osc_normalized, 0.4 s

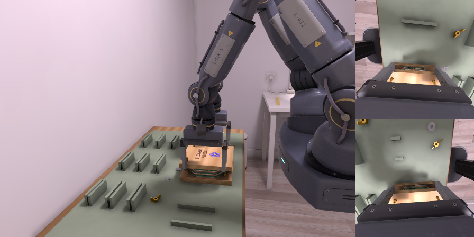R 407 -101 898, 1 1 -100, -100 -1 -1, 110. L 407 96 900, 1 0 -100, 100 0 1, 108. Base. Camera 299 776 1252, 25 -93 -28, -97 -24 -5

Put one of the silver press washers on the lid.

[0.063, -0.236, 0.097, -0.003, -0.003, 0.119, 0.09, 0.235, -0.054, 0.308, -0.006, 0.006, 0.001, 0.30, 0.000, 0.000, 0.000]
